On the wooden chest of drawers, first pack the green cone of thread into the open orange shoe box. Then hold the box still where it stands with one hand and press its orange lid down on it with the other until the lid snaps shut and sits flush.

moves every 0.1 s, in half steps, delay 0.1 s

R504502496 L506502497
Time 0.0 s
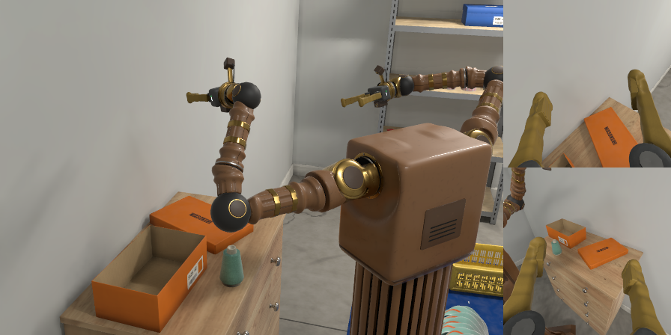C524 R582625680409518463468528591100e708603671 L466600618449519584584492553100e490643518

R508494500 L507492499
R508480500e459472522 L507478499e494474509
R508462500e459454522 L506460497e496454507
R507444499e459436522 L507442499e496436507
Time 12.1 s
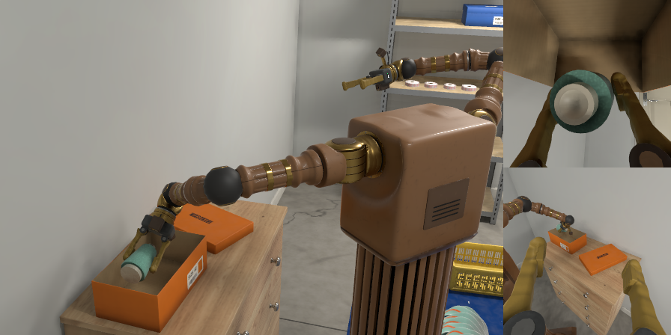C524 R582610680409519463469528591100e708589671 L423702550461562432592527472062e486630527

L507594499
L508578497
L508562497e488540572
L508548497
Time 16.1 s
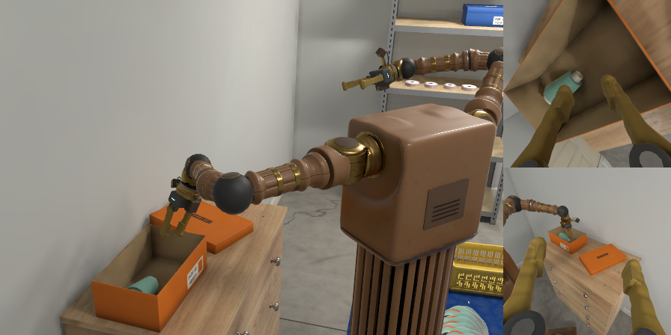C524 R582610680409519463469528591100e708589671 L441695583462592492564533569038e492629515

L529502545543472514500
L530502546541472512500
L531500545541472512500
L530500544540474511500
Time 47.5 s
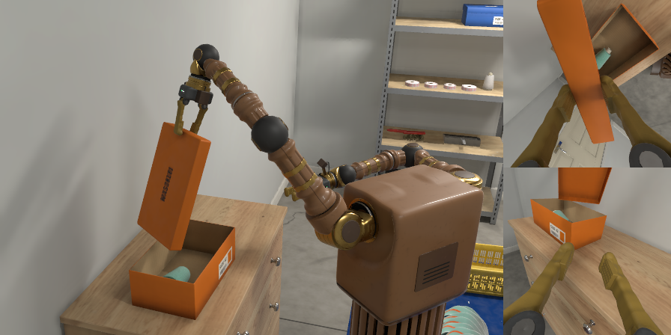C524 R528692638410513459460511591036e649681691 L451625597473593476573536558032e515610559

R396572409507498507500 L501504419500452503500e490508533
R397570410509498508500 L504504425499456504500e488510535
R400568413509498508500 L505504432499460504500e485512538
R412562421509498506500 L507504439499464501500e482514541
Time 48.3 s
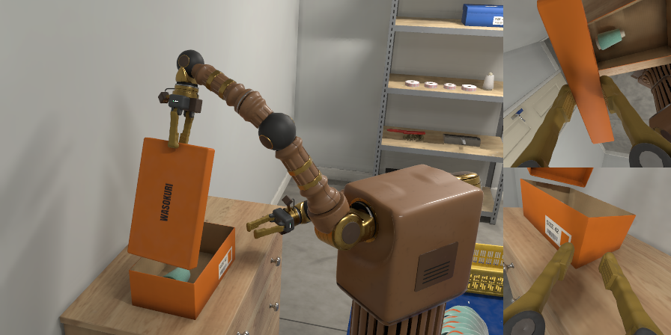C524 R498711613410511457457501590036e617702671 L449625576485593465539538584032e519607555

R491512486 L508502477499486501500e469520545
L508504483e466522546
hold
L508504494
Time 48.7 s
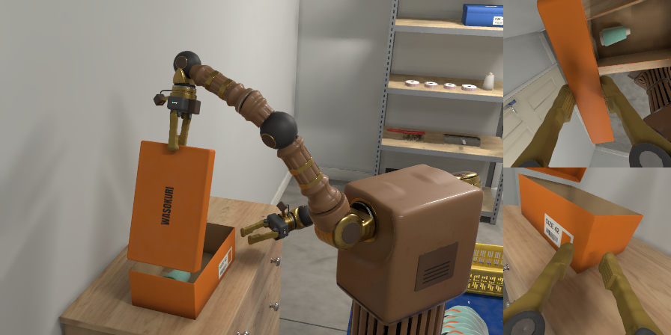C524 R494714611411510456456500590036e614704667 L449625572488592464531538587032e520606555

hold
hold
hold
hold
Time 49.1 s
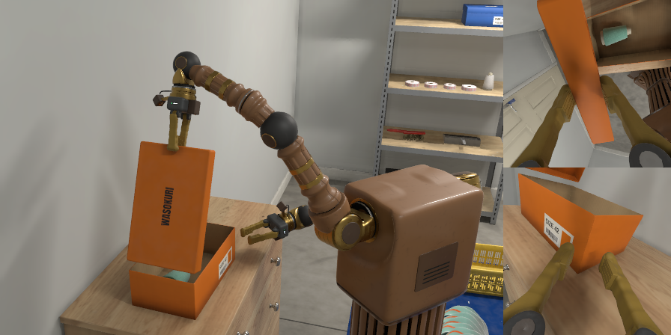C524 R494714611410510457456500590036e614704667 L449625572488592463531539587032e520606555

hold
R508504494
hold
R508504494
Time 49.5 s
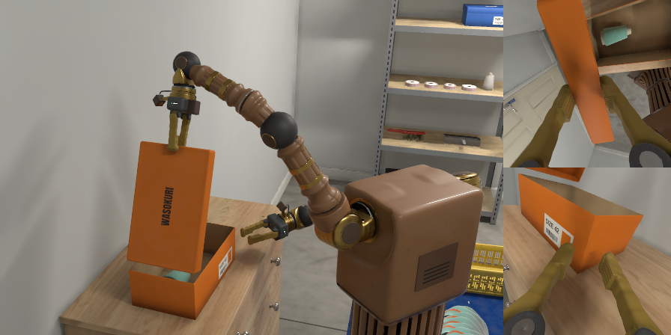C524 R494714611410510456456500590036e614704667 L449625572488592463531539587032e520606555

hold
hold
L513514510496500501500
L516526524490500504500e485510555
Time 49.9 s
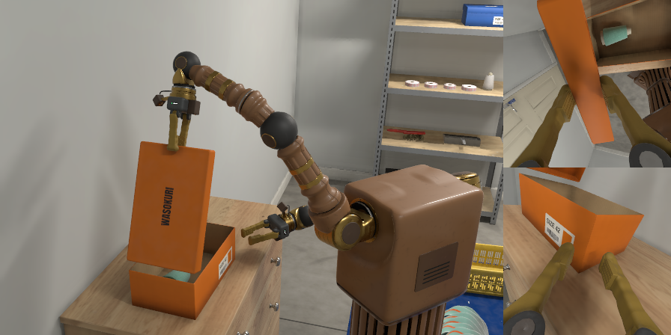C524 R495714610410510457456500590036e614705667 L449625572488592463531539587032e520606555

L523540542482500507500e498504571
L527546555473500510500e502504586
L530552566469500512500e501510599
L532554573465500513500
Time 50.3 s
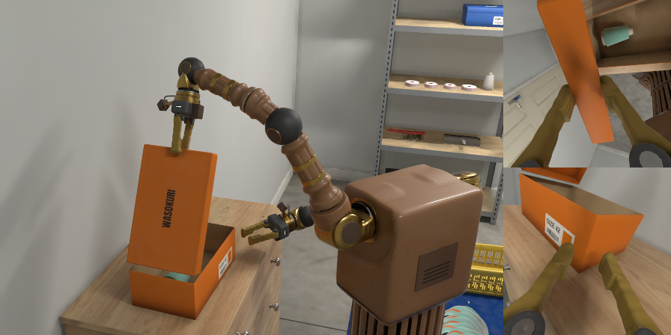C524 R495714610410510457456500590036e614705667 L450630577485589456530546584032e524604559

L532558573465500513500
L532560573465500513500
L532564570465500513500
L530568566465500513500
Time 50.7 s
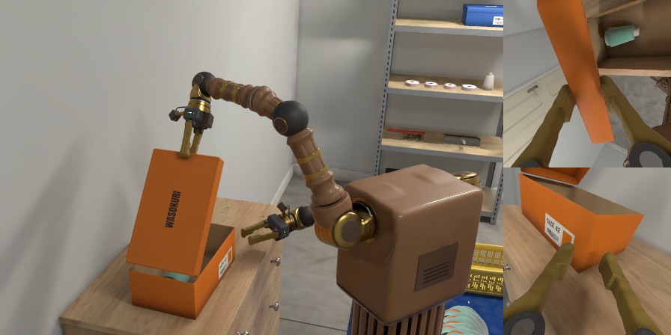C524 R495714610410510457456500590036e614705667 L454639589480577440526564573032e528603571

L529574562465500513500
L527576558465500513500
L526580554465500513500
L524582549465500513500
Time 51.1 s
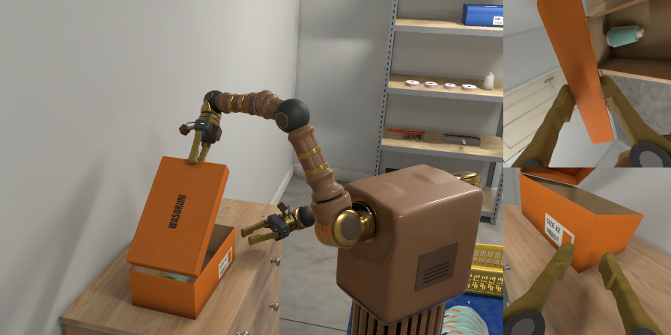C524 R495714610410510457456500590036e614705667 L458649599475562426520578559032e531606584

L523586545465502513500
L522588541463502512500
L520590537465500513500
L517590531465500513500
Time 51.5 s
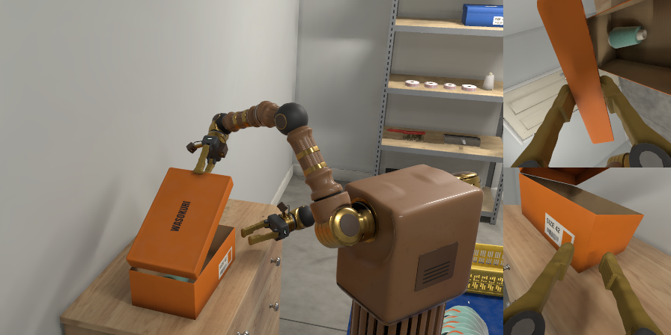C524 R495714610410510457456500590036e614705667 L461663607471545415515589542032e531613598

L514584525469500512500
L513578518470500510500e472610585
L511568514476500507500
L510558510479500507500
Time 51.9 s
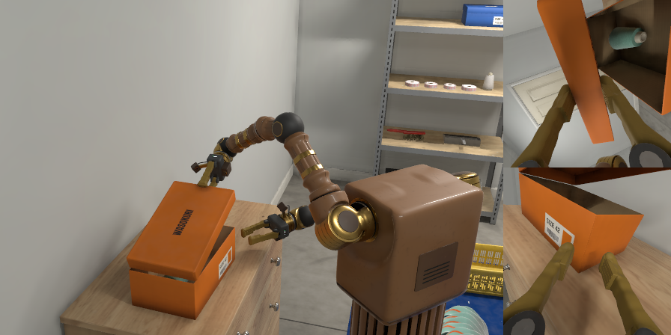C524 R495714610410510457456500590036e614705667 L462676612469527409509596525032e530624611

L509548508483502506500
L509536503487502504500
L507522501
L507512499496500501500
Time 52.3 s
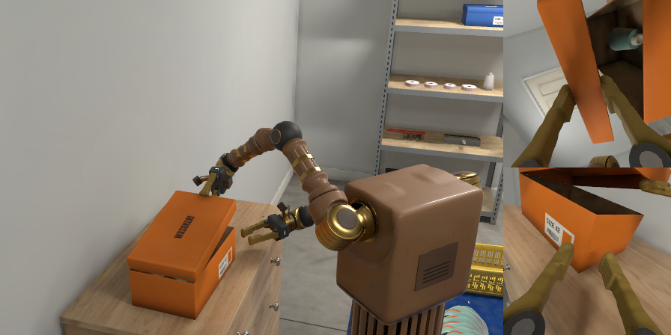C524 R495714610410510457456500590036e614705667 L463684614468516407506599515032e530633617

L506504497499500501500
L506502497
hold
hold
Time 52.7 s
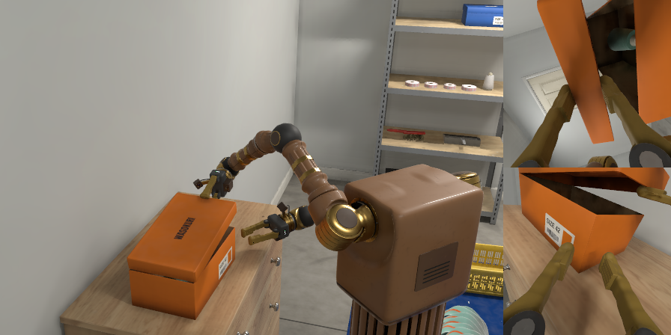C524 R495714610410510457456500590036e614705667 L463686614468514406505599514032e530634618

L504506493496500501500
L501514487493500501500
L500520480492500503500
L498522479492500503500
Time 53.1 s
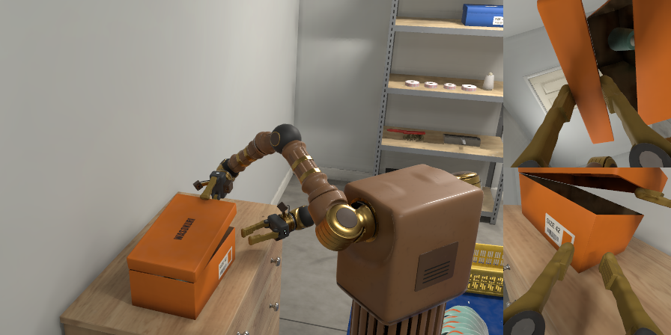C524 R495714610410510457456500590036e614705667 L463687613468512406504599512032e529635619

L500522480497500500500
L501520484501500499500
L501516490508500497500
L504512496511500497500
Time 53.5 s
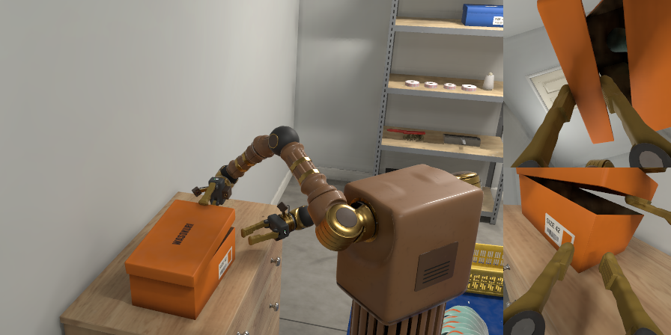C524 R495714610410510457456500590036e614705667 L462690610468511406504599510032e528636619

hold
hold
L506502497
hold
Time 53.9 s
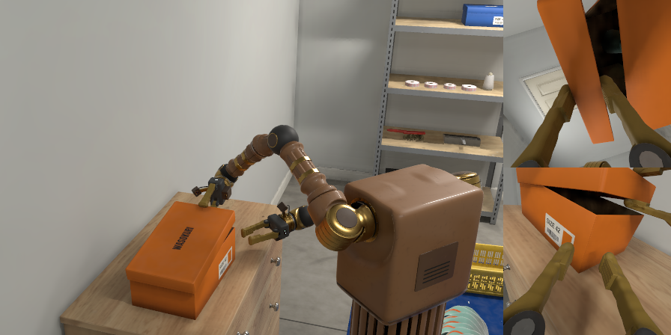C524 R495714610410510457456500590036e614705667 L462691610468516406505599515032e527635618

hold
hold
hold
hold
hold
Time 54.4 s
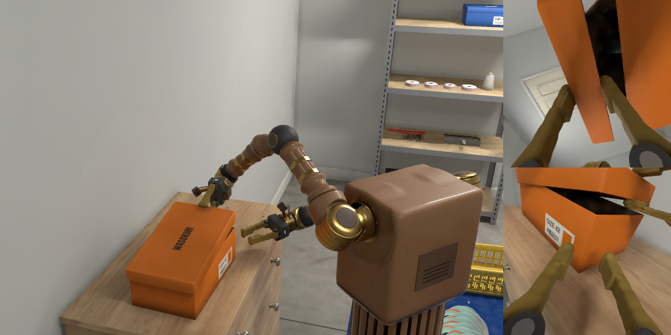C524 R495714610410510457456500590036e614705667 L462692610468516406505599515032e527635618

hold
L506500497501502499518
hold
hold
L506500497500500500500
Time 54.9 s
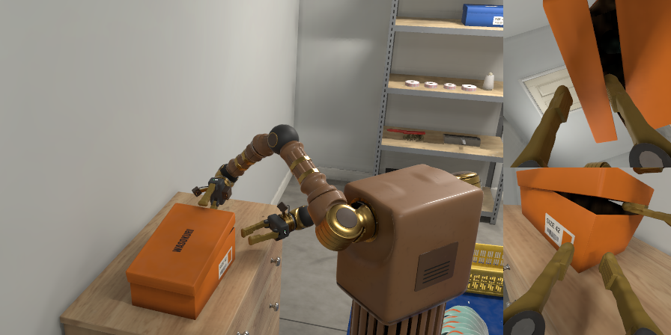C524 R495714610410510457456500590036e614705667 L462692610468516407506599515049e528635618

hold
hold
L503500497504500499500
L504500496511500497500
L504500496521500493503
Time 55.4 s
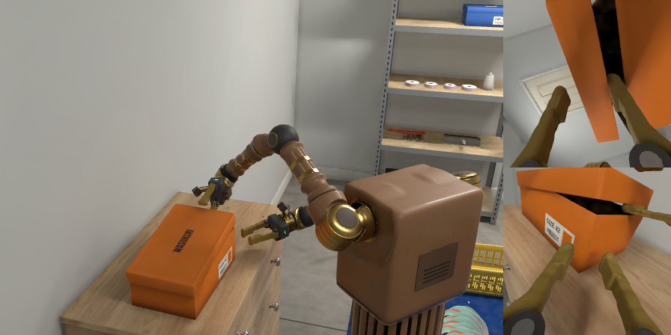C524 R495714610410510457456500590036e614705667 L462692610468516407506599515050e528635618

L504500496531500491500
L504502496538500487500
L504502499544500484500
L507502507547500484500
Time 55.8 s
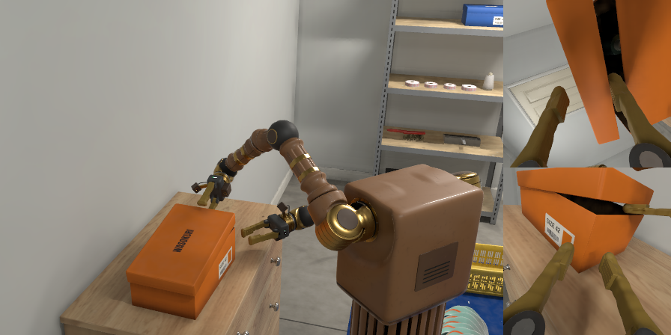C524 R495714610411510456456500590036e614705667 L462692610469530410510595529053e527629613

L511500520547500484500
L516484527547500484497
L516454527547500484500
L507436504542502486476
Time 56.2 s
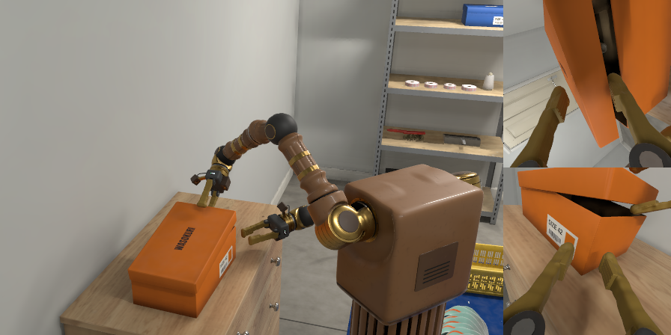C524 R495714610411510456456500590036e614705667 L463692612473554420518584551050e525621604

L494434463535504487500e475468431
L480458424527508490460e471472421
L468490396518512493500e465482421
L464516380513514496500e457492424
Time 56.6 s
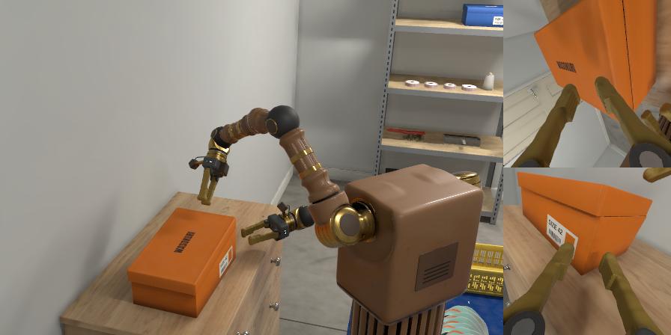C524 R495714610411510456456500590036e614705667 L462683609476571434525570567016e525612590

L461532372510514496500e454502427
L462538373508514497500
L462540376508514497500
L465538387507512499500
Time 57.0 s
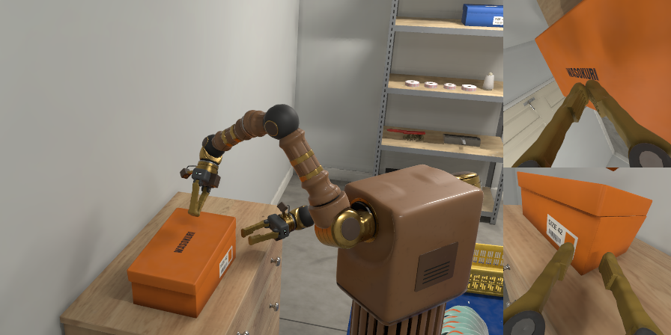C524 R495714610411510456456500590036e614705667 L455686590474576441532565569000e522607574

L471534401506512500500
L478528420504510499500
L484520439
L491512458
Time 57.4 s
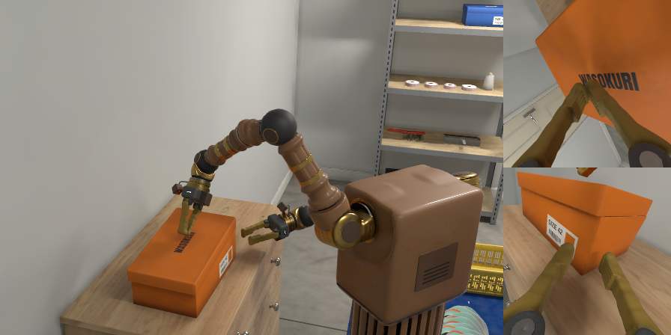C524 R495714610411510456456500590036e614705667 L449692574471579445537562569000e520606561

L496506476500502500500
hold
hold
hold
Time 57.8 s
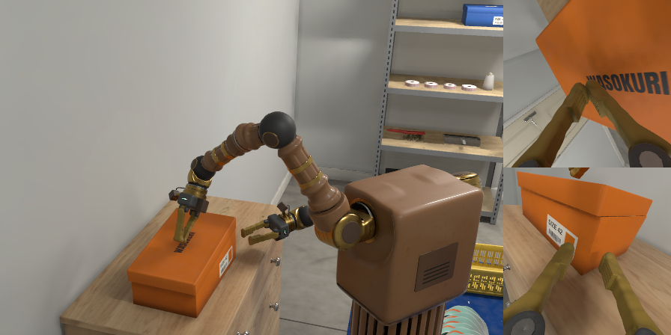C524 R495714610410510457456500590036e614705667 L448693569471579447539561569000e519607558

hold
hold
R506500497e483484497 L504498499e476528524
Re483486500 Le480536523
Re480490503 Le483546517
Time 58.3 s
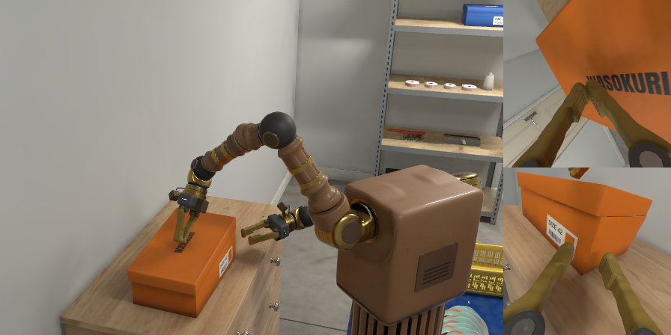C524 R495714610410510457456500590036e614705667 L448694569470579447539561569000e519607558

Re480494503 L504496499e486552514
Re480496503 Le487556513
Re480498503 Le489558517
Re482498502 L504498499e487560518
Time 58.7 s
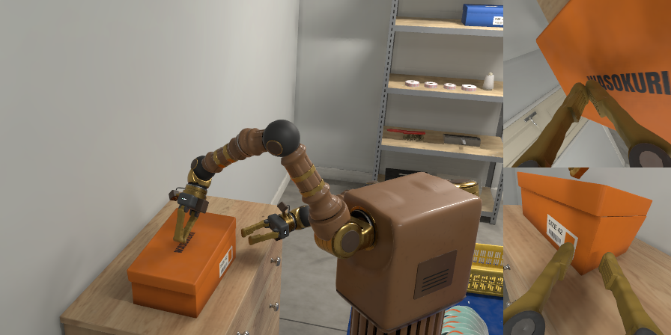C524 R495714610411510457456500590036e613705669 L448693569470579447539561569000e522611556

Re483498500 Le487558521
R506502494e484496499 L504500499e483554523
R504504496e484496496 L504498499501500501500e482546521
Re486494494 Le480536520
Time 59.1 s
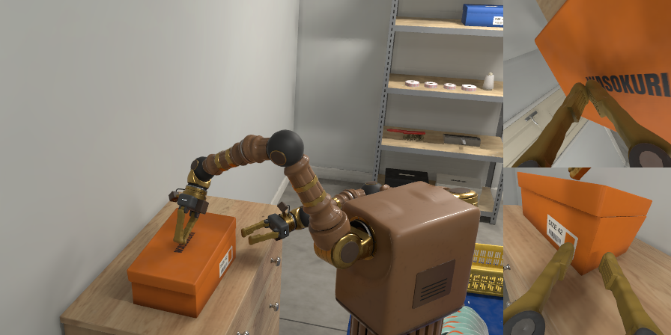C524 R495714610411510456456500590036e612707670 L448694569471579446539562568000e524618555

hold
hold
hold
hold
R489508492 L506490500507500504500
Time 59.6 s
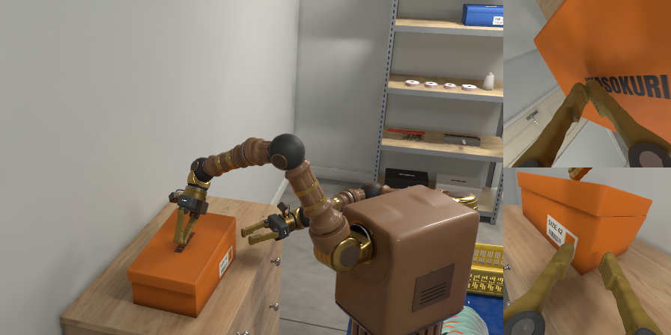C524 R495714610411510456456500590036e612707671 L448695569471578445539562568000e525621556

R473512487 L507492504509500506500
R459518482 L507492504e485510527
R453518479 L507490507e486508534
R457518481499500501500 L509488506e488508538
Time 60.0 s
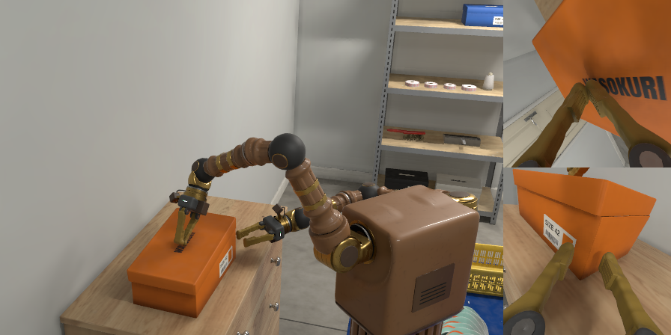C524 R490715609411510456456500590036e609707668 L448695570470579446539561569000e525620556

R465516482 L507490507e483510540
R479514487
R491508492 L504498501
hold
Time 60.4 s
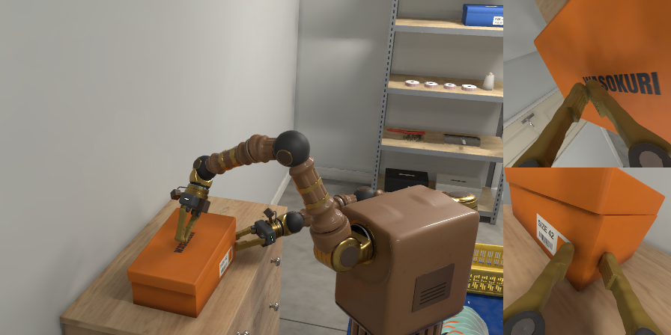C524 R484717607411509456456500590036e604708662 L448694571469580448538560570000e528619558

L504502499499500501500
hold
hold
R503502494 L506508500497500500500
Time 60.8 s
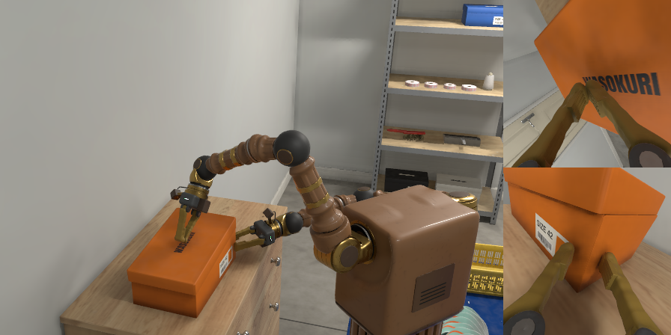C524 R483717607411509456456500590036e604708661 L448694571469580448538561570000e528619558

R500502494 L507514499496500499500
L506516500
L507514504
L517510537499500499500
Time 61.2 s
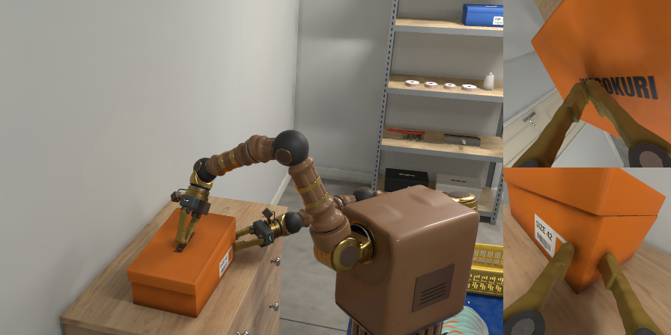C524 R483717606411509456456500590036e603708661 L448696571470579446538562569000e528619560

L529506568
L529502570
L522502547
hold
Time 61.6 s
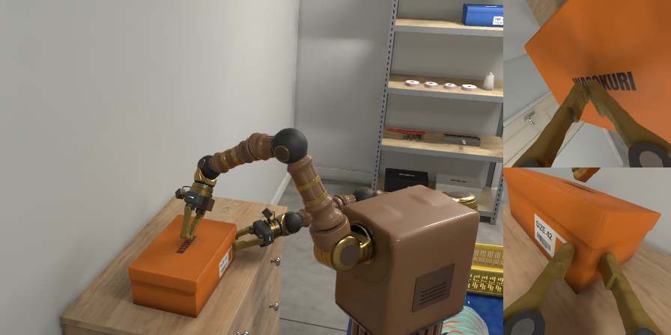C524 R483717607410509456456500590036e603707661 L451697580470578446538562569000e528620565

hold
hold
hold
hold
R507504496500498500497 L504506499
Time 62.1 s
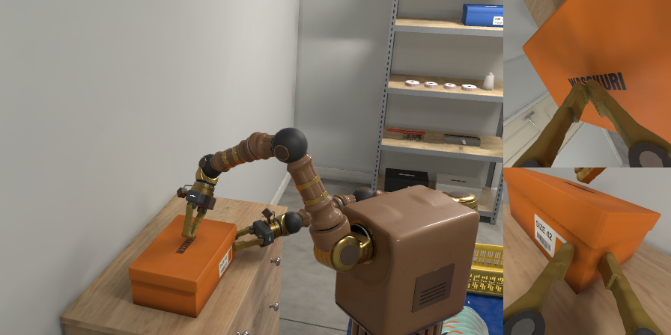C524 R483717606410509456456500590036e603708661 L452697581470579446538562569000e528620566

L503514500500502500500
L503520500
R504502496500500500494 L501520499
L503520497
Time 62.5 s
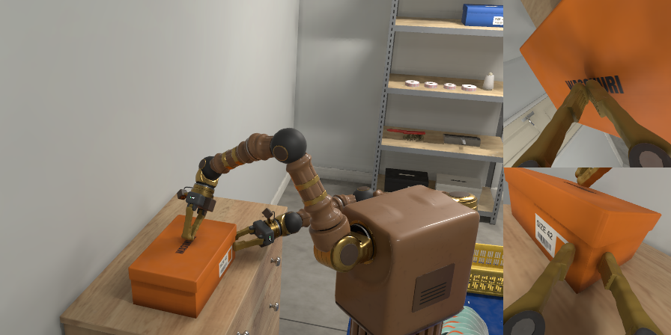C524 R483717606411509456456500590031e603707661 L452699581470579446539562569000e527620566

L504520499
L504522499
L504528499
L504528499
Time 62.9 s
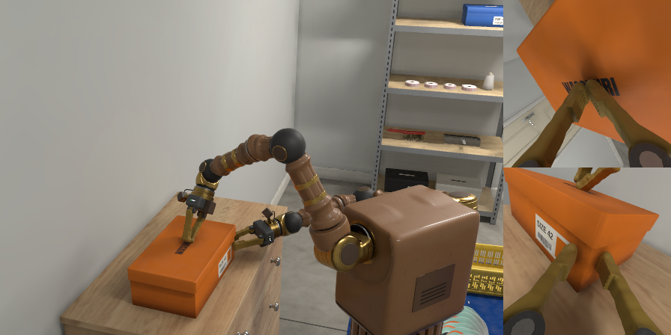C524 R483717606411509456456500590028e603707661 L452700581469578446538562568000e526621567

hold
R501506496
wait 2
R501504499 L500504497500500500514
L500504497500500500505
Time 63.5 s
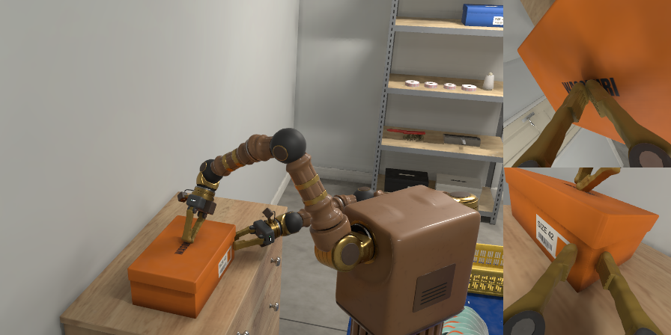C524 R483717606411508456456500590028e603708661 L452701581469578446538563568000e526621567

hold
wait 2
L501504499
hold
L503502497
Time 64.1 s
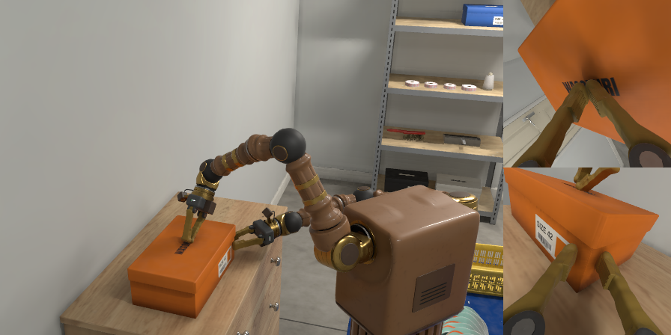C524 R483717607411509456456500590027e603707661 L452700581469578446538563568000e526621567

L504500499
R506504497 L504498499
R518504504 L504502499
R540502514500500500540 L504506499
R570494529500500500540 L496508493
R595484540500500500540 L484508485
